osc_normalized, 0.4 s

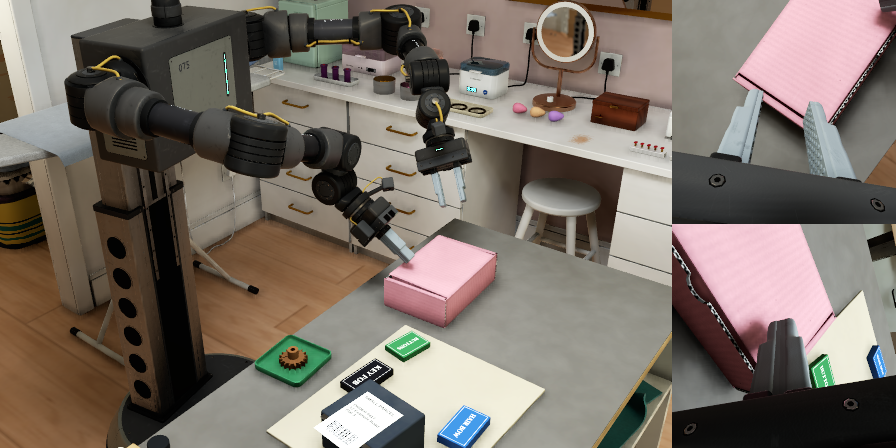R 648 -53 99, 80 -3 -60, 56 -30 77, 0. L 679 112 160, 45 -51 -73, -89 -28 -35, 34. Base. Camera 1177 -1274 881, -44 77 -47, 88 48 -2

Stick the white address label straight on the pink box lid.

[0.037, 0.243, -0.060, 0.177, -0.034, -0.110, 1.00, 0.087, -0.131, 0.193, -0.401, 0.371, 0.049, 0.10, 0.000, 0.000, 0.000]
